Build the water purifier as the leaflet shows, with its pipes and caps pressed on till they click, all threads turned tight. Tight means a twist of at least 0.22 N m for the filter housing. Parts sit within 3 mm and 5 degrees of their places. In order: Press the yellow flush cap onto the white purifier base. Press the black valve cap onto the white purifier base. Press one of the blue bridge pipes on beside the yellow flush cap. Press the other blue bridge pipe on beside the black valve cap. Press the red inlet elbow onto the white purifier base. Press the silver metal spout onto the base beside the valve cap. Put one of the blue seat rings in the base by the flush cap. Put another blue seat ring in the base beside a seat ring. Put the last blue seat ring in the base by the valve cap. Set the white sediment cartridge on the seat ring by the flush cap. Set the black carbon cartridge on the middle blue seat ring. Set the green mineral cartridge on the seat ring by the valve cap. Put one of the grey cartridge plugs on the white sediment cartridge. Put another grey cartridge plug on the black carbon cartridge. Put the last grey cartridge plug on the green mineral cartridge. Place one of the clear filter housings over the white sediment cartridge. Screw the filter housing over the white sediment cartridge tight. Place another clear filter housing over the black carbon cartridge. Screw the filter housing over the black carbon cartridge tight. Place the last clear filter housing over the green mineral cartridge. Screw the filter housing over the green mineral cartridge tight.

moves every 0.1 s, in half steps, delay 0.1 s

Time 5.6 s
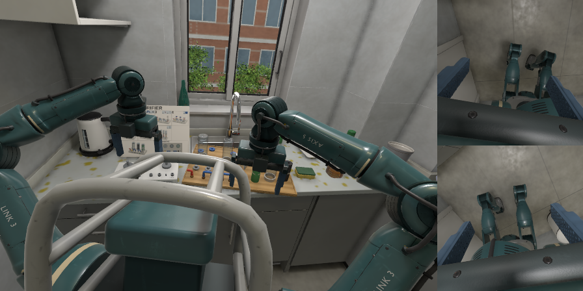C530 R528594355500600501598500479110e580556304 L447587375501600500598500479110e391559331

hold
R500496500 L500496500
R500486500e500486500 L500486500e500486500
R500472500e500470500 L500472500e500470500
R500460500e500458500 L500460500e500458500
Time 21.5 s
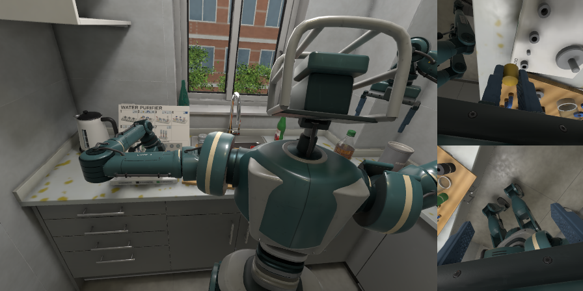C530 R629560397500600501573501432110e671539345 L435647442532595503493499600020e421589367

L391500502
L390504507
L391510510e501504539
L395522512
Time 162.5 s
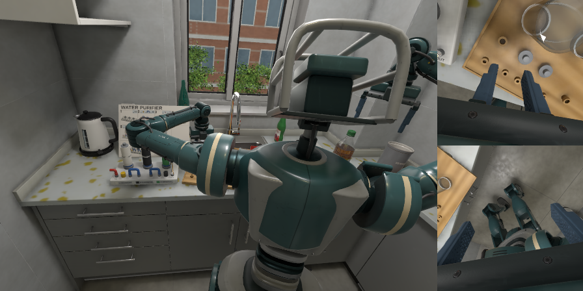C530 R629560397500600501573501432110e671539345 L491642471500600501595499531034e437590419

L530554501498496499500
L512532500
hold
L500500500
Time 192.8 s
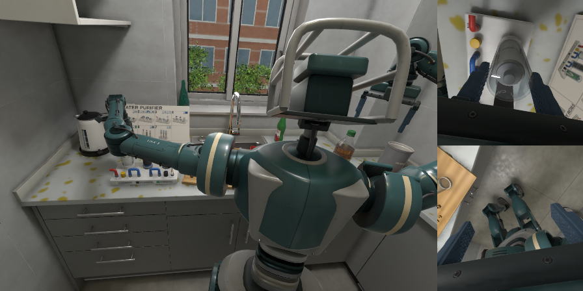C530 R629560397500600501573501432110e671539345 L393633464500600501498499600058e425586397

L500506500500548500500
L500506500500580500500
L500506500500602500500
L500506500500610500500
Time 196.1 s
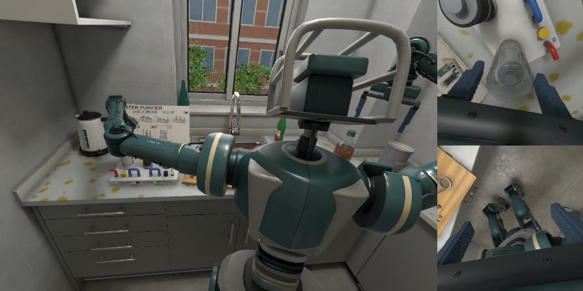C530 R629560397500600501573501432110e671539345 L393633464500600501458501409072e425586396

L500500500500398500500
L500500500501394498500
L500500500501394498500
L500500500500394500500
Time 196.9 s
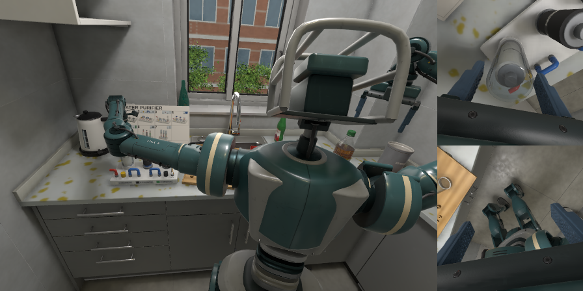C530 R629560397500600501573501432110e671539345 L393633464500600501585501448072e425586396

L500500500501396498500
L500500500501396498500
L500500500500392500500
L500500500500392500500
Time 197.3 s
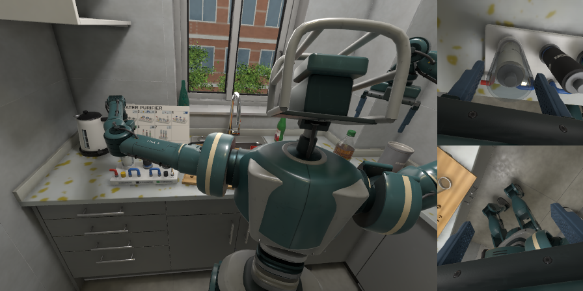C530 R629560397500600501573501432110e671539345 L393633464500600501598500522072e425586396

L500500500500394500500
L500500500501394498500
L500500500501396498500
L500500500500394500500
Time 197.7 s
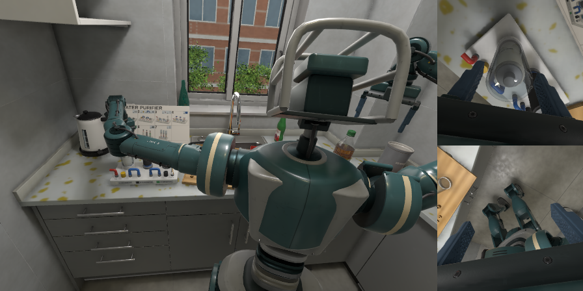C530 R629560397500600501573501432110e671539345 L393633464500600501555499584072e425586396

L500500500500402500500
L502500501500418500500
L500500500500446500500
L500500500500474500500
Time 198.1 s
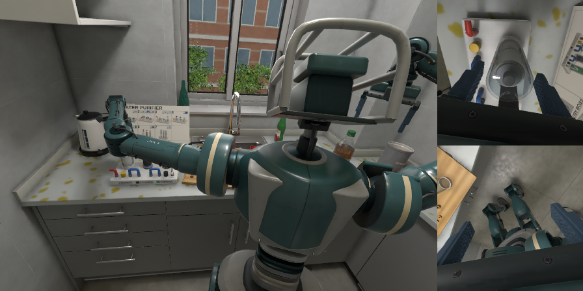C530 R629560397500600501573501432110e671539345 L393633464500600501499499600072e425586396

hold
hold
L500500500500502500475
hold
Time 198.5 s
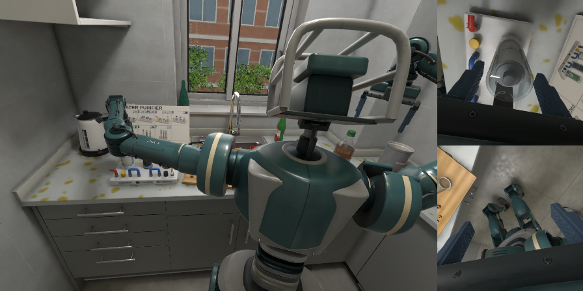C530 R629560397500600501573501432110e671539345 L393633464500600501496499600068e425586396

hold
hold
L500500500
hold
L500502500500508500500
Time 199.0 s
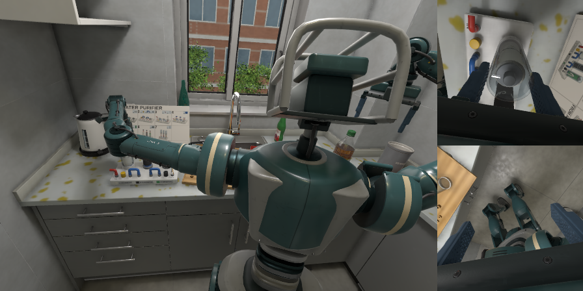C530 R629560397500600501573501432110e671539345 L393633464500600501496499600058e425586396

L500504500500522500500
L500506500500548500500
L500506500500580500500
L500506500500602500500
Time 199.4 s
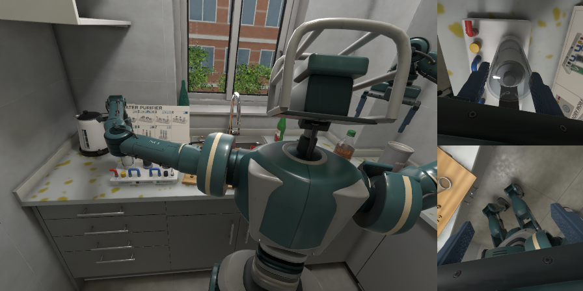C530 R629560397500600501573501432110e671539345 L393633464500600501521499598058e425586396

L500506500500610500500
L500504500500610500500
L500504500500610500500
L500504500500612500500
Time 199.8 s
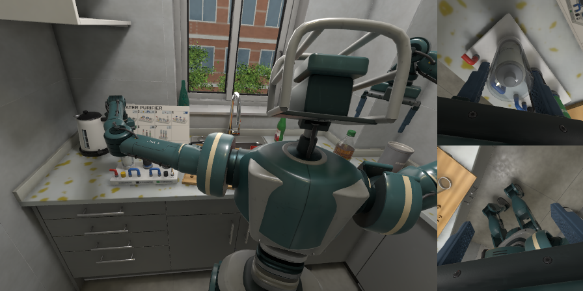C530 R629560397500600501573501432110e671539345 L393633464500600501589499546058e425586396

L502504501500610500500
L502504501500610500500
L502504501500612500500
L502504501500612500500
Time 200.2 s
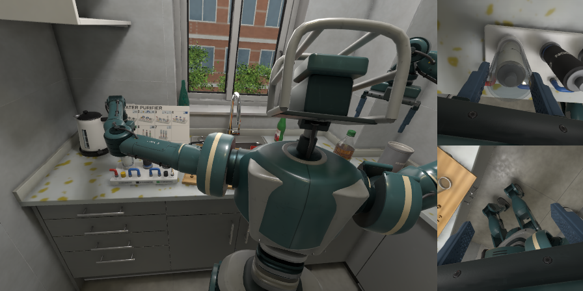C530 R629560397500600501573501432110e671539345 L393633464500600501595500468058e425586396

L502504501500612500500
L502502501500612500500
L502502501500610500500
L502502501500610500500
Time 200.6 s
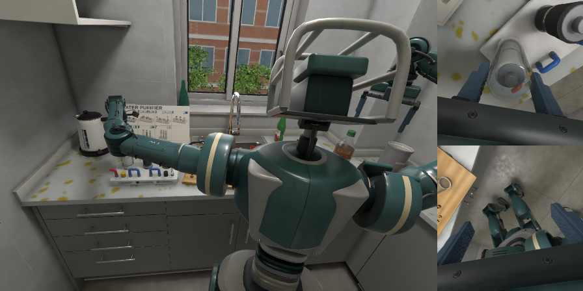C530 R629560397500600501573501432110e671539345 L393633464500600501552500415058e425586397

L502502501502612501500
L502502501502612501500
L502502501502612501500
L502502501502602501500
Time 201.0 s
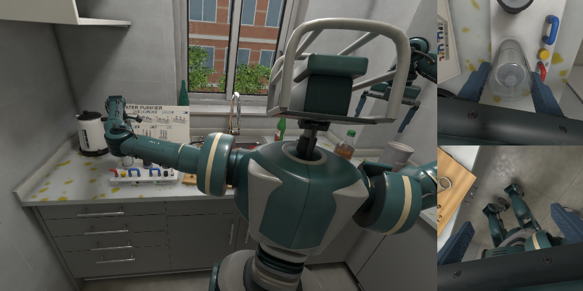C530 R629560397500600501573501432110e671539345 L393633464500600501475501403058e425586397

L502502501502586501500
L502500501502560501500
L502500501502530501500
hold
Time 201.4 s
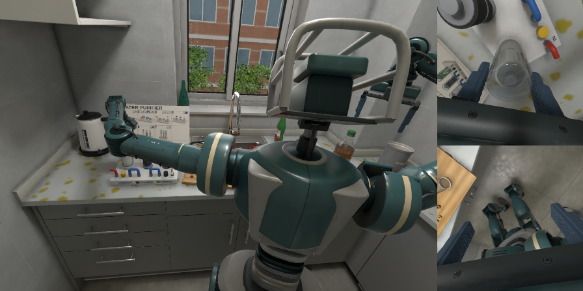C530 R629560397500600501573501432110e671539345 L393634464500600501432501426058e425586396

hold
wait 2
L503502499
L503504499
hold
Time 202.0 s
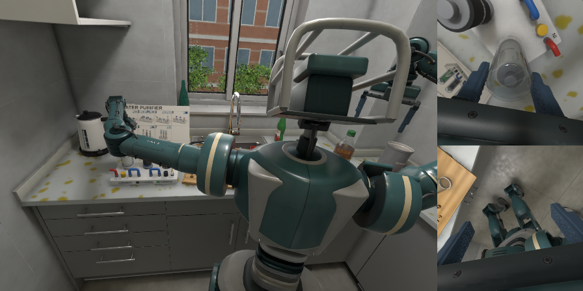C530 R629560397500600501573501432110e671539345 L393634464499600501432501427058e425586396

hold
L503504499498508499513
hold
hold
L500500500
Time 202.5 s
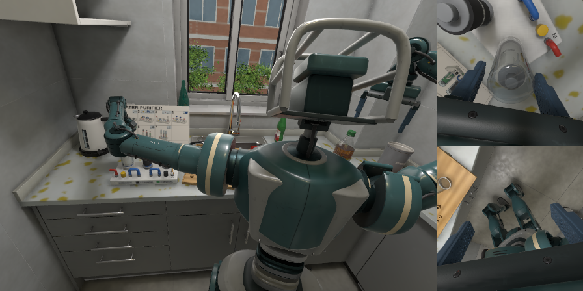C530 R629560397500600501573501432110e671539345 L394634464500600501430500429071e425586396

hold
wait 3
L498498499
hold
hold
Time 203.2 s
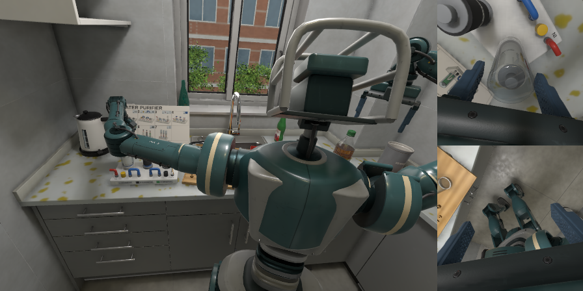C530 R629560397500600501573501432110e671539345 L393634464500600501429500429071e425586396

hold
L500474500
L504446500500498500505
L527430506500490500500
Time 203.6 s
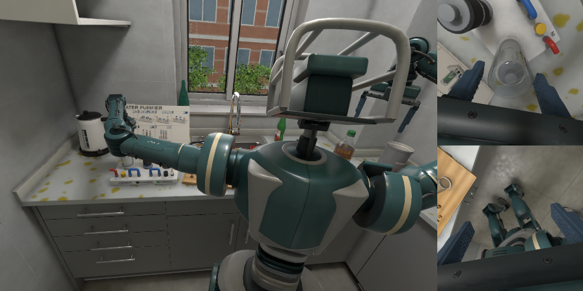C530 R629560397500600501573501432110e671539345 L394627464500600501430501428076e425586397

L551428511500480500500
L573448516500470500500
L586472519500462500500
L592490520500460500500
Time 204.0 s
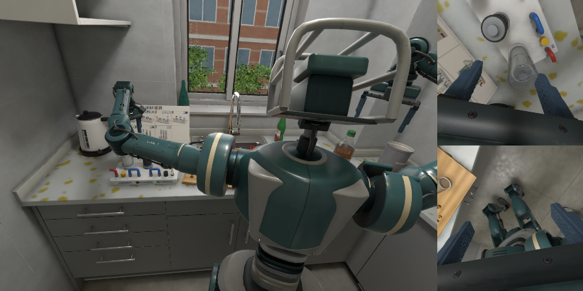C530 R629560397500600501573501432110e671539345 L410617468500600501449501414076e425586398

L594498521500460500500
L595504519499460497500
L592506520499460497500
L592504520501460498500
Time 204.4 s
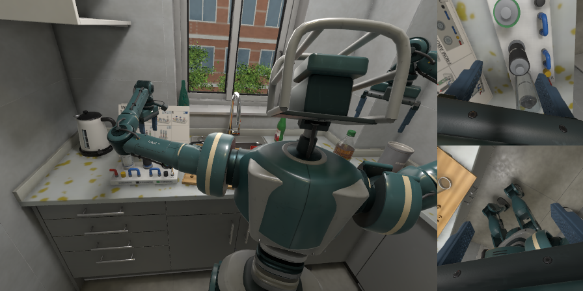C530 R629560397500600501573501432110e671539345 L430618473500600501475501403076e427587401

L592504520500462500500
L594504521500462500500
L594506521501460498500
L590506519501460498500
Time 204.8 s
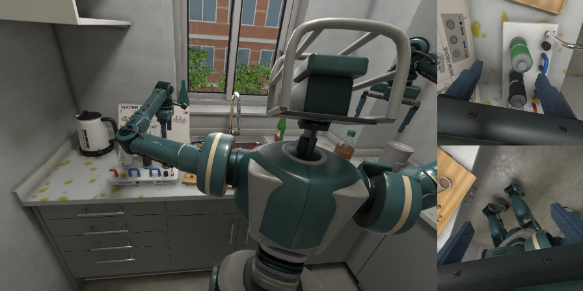C530 R629560397500600501573501432110e671539345 L447619477500600501500501400076e430591409

L592506520500460500500e529514546
L593504523500460500500e532508548
L594504521500460500500e533502547
L592504520501460498500e534496545
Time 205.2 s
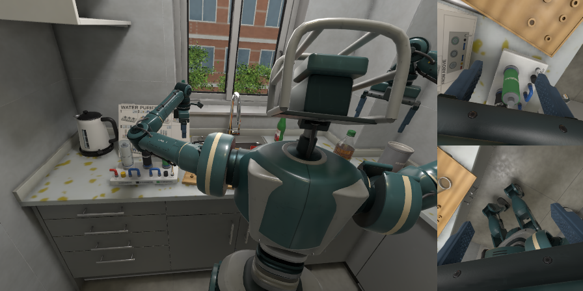C530 R629560397500600501573501432110e671539345 L467620481499600500529501404076e437593419

L592504520501460498500e540494548
L592506520501460498500e541488546
L592506520500462500500e543482545
L590504519500460500500e548482545
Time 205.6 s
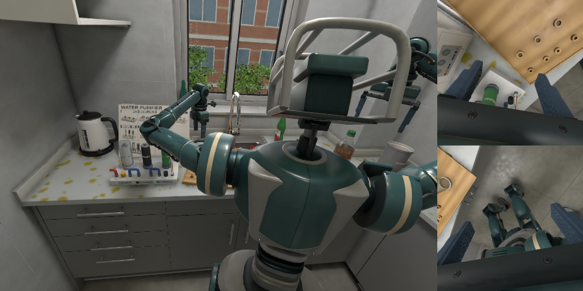C530 R629560397500600501573501432110e671539345 L486621486499600500555501416076e446590428

L589504521501460498500e550490542
L590508519501462498500e552486541
L589512521501462498500e556490539
L588516520500462500500e560500536
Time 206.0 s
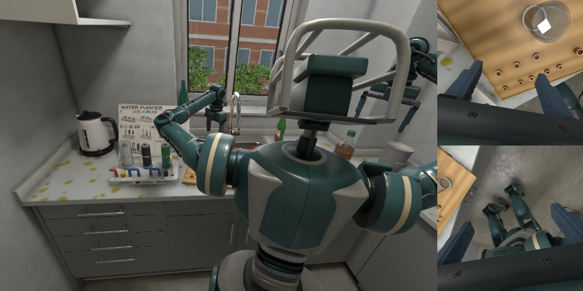C530 R629560397500600501573501432110e671539345 L505623490500600500576500435076e457588437

L584522518500464500500e562508533
L567532515500472500500e549514523
L547536510501480498500e530514512
L522526506
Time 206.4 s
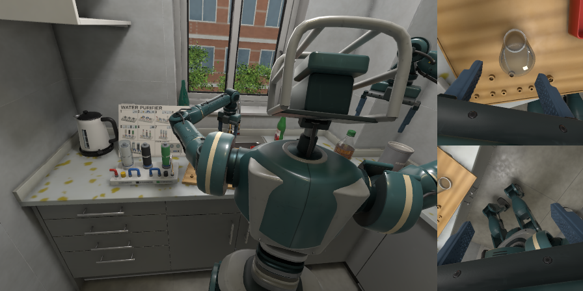C530 R629560397500600501573501432110e671539345 L520629494500600500588500453076e468590443

hold
hold
L500500500500500500500
L500504500
L500524500
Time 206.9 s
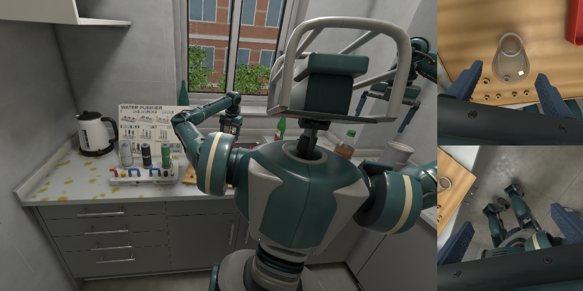C530 R629560397500600501573501432110e671539345 L521630494500600500589500454076e468590443

L499544502
L499546502
L499536502
L500518500
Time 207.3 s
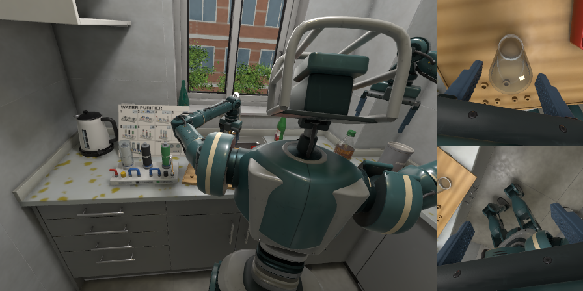C530 R629560397500600501573501432110e671539345 L521638494500600500589500454076e468594443

hold
hold
L500500500500500500471
hold
hold
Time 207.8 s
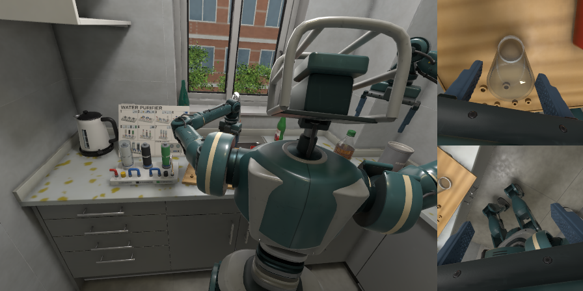C530 R629560397500600501573501432110e671539345 L521639494500600500589500454070e468595443

hold
hold
hold
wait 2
L493476501500496500500
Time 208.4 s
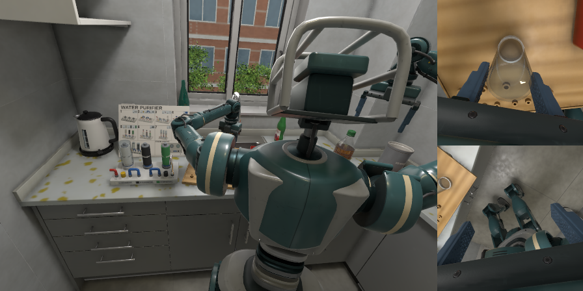C530 R629560397500600501573501432110e671539345 L521639494500600500589500454058e468595443

L482452504500492500500
L455436507501484498500
L428432510500474500500
L406438511500466500500
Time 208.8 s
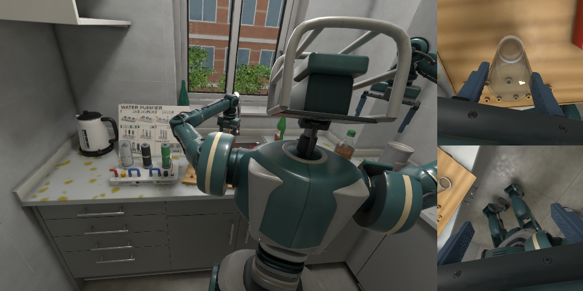C530 R629560397500600501573501432110e671539345 L512628495500600500594500465058e464590441

L401448508500464500500e452474475
L398456502500462500500e451476470
L400458498502462501500
L399462496502460501500
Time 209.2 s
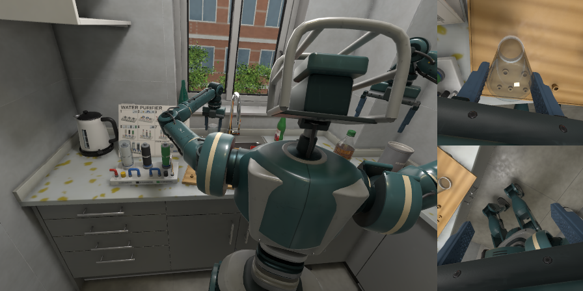C530 R629560397500600501573501432110e671539345 L490618496500600500600500492058e453585435

L403466493500462500500
L401464488500462500500
L404464482500462500500
L405464476500462500500
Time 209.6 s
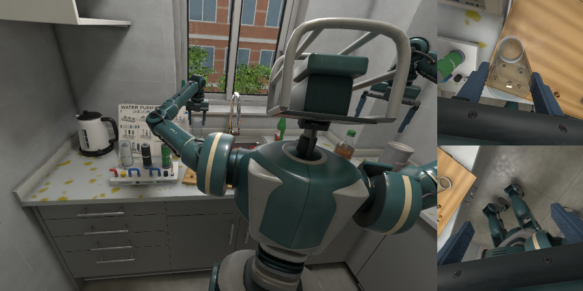C530 R629560397500600501573501432110e671539345 L470610493501600501598499520058e445583428

L406464475500462500500
L408466471500462500500e468482463
L409466467500460500500e466472458
L412464461500462500500e466468451
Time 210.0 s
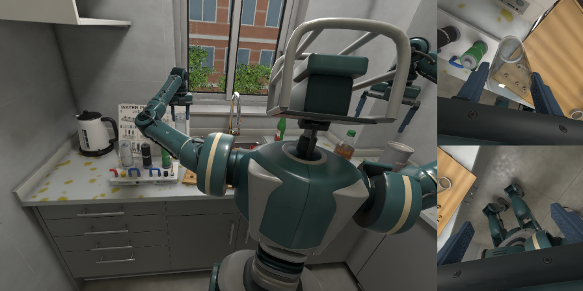C530 R629560397500600501573501432110e671540345 L452604487501600501590499544058e438580420

L412466457500462500500e469468450
L417470455500464500500e471472449
L420472455500466500500e476474454
L429478455501468503500e478478458
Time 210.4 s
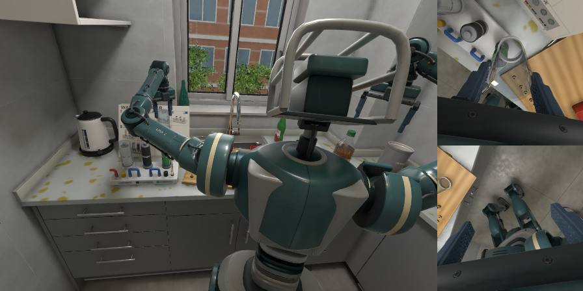C530 R629560397500600501573501432110e671539345 L432597477501600501573498568058e432574409

L433484455501470503500e480484454
L440492457500474500500e482492462
L449506464500478500500e485504466
L463516472500484500500e486514472
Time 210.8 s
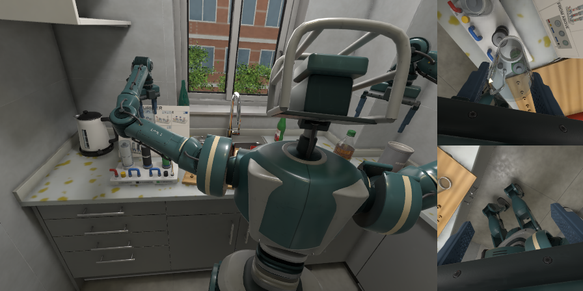C530 R629560397500600501573501432110e671539345 L420596468501600501558498581058e428573401

L482512487500492500500e493512492
Le498502499
hold
hold
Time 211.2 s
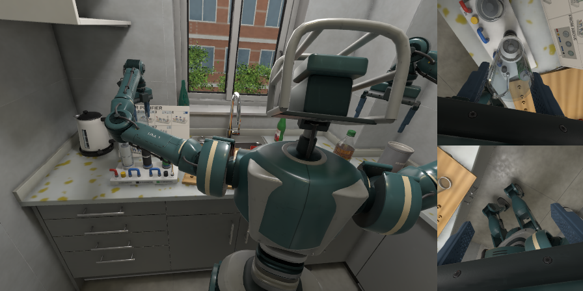C530 R629560397500600501573501432110e671539345 L418598467501600501555499583058e427574399

L501510498
L500520500
L500528500
L500530500
